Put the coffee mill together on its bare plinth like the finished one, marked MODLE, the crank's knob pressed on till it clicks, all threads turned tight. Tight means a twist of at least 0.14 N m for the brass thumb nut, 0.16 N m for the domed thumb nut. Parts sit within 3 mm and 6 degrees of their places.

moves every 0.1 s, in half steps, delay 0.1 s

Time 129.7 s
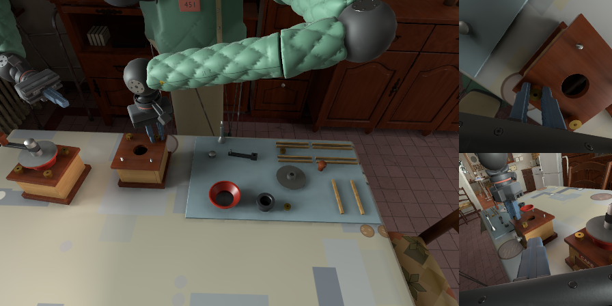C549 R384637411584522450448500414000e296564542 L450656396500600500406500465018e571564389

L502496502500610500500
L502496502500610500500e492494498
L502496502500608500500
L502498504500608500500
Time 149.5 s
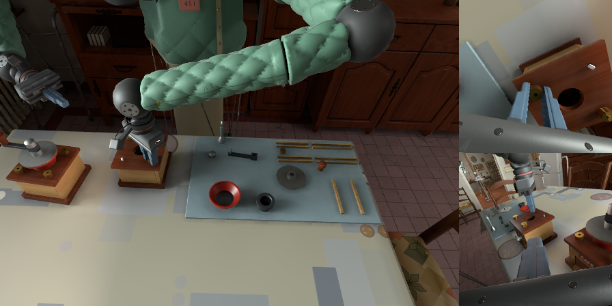C549 R384637411584522450448500414000e296564542 L450656375500600500432500573019e570564389

L502496502500562500500
L502496502500522500500
hold
hold
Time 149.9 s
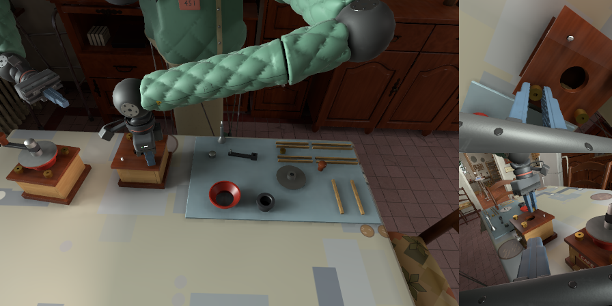C549 R384637411584522450448500414000e296564542 L450656375500600500474500597019e570564389

L502496502500454500510
L502496502500408500509e490504497
L502496502500392500500
L502496502500392500500e490502497
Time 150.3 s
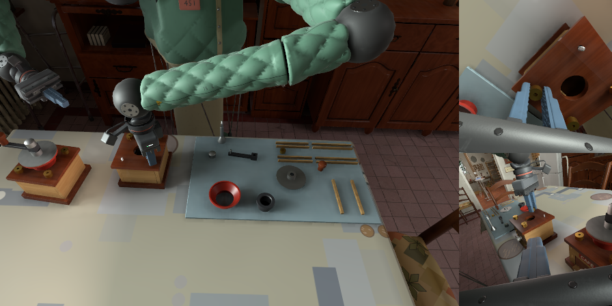C549 R384637411584522450448500414000e296563542 L450656375500600500443500582027e570564389

L502498502500390500500
L500498502500390500500e490504497
L502498504500390500500
L502496504500392500500e492498500
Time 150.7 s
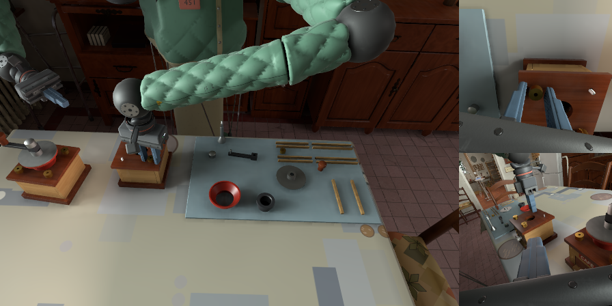C549 R384637411584522450448500414000e296563542 L450656375500600500401500514028e570564389

L502496502500390500500
L500496502500392500500
L500496502500390500500e492502496
L502500502500390500500
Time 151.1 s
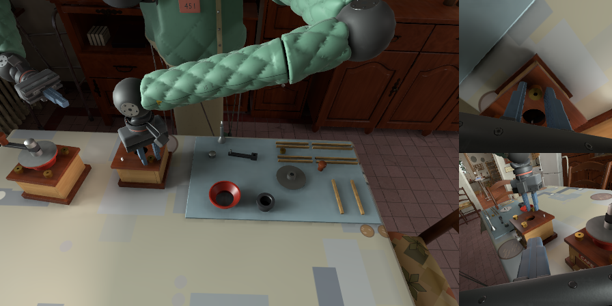C549 R384636411584522450448500414000e296564542 L450655375500600500422500437028e570564389

L502498502500390500500e490504497
L502500504500392500500
L502494502500394500500e490504497
L502496502500390500500
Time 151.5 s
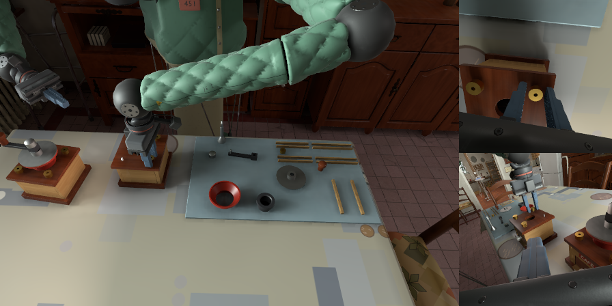C549 R384637411584522450448500414000e296564542 L450656375500600500494500400028e570564389

L502498502500390500500e490504497
L502498502500390500500
L500496502500390500500e490500497
L502496502500390500500
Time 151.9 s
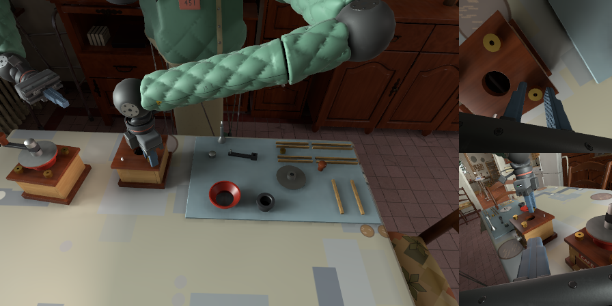C549 R384637411584522450448500414000e296564542 L450656375500600500570500428028e570564389

L502496502500392500500e496500500
L502498502500392500500
L500496502500390500500
L500494502498392500500e496498498
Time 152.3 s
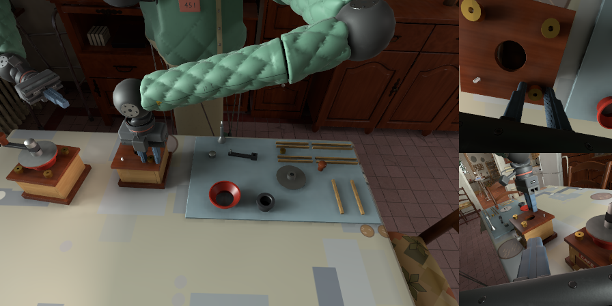C549 R384637411584522450448500414000e296564542 L450656375500600500600500504028e570564389

L502500504500394500500
L502498502500390502500e492504498
L502498502500390502500
L502496502500396500500e490502497
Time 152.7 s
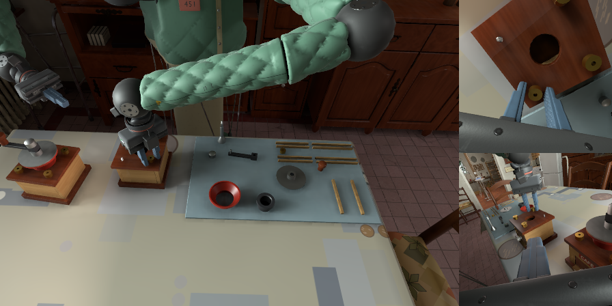C549 R384637411584522450448500414000e296564542 L450656375500600500566500575028e570563389

L502498502500438500500
L500496502498478500500
hold
hold
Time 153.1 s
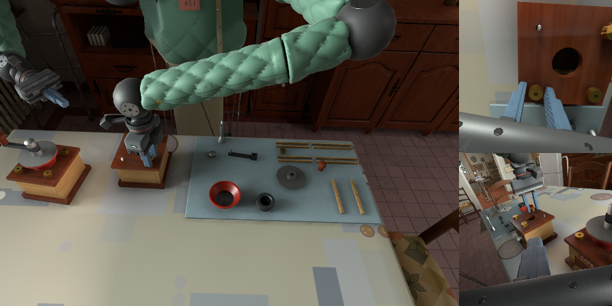C549 R384637411584522450448500414000e296564542 L450656375500600500522500598028e570563389

L502498502500546500487
L502498502500592500500e492506498
L502496502500608500500
L502496502500610500500e490506497
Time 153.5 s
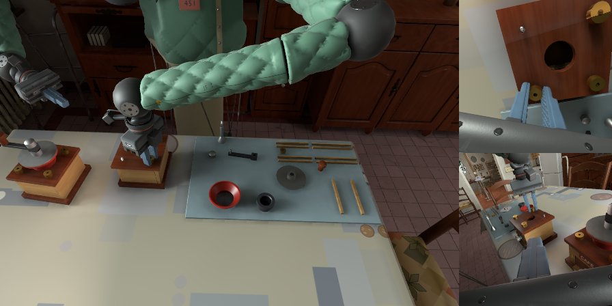C549 R384637411584522450448500414000e296563542 L450656375500600500553500585018e570563389

L502496502500610500500
L502496502500608500496e490504497
L502496502500608500500
L502496502500610500500e490504497
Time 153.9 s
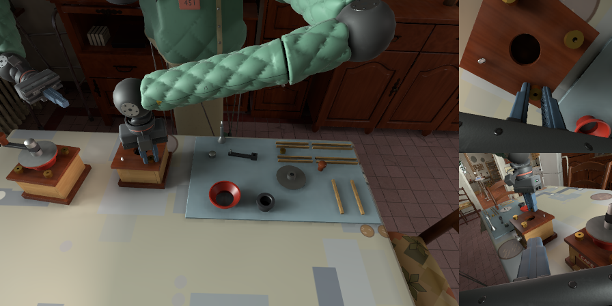C549 R384637411584522450448500414000e296563542 L450656375500600500598500519018e570564389

L502496502498612500500
L502496502498610500500e492500500
L502496502500610500500
L500496502500608500500e492504498
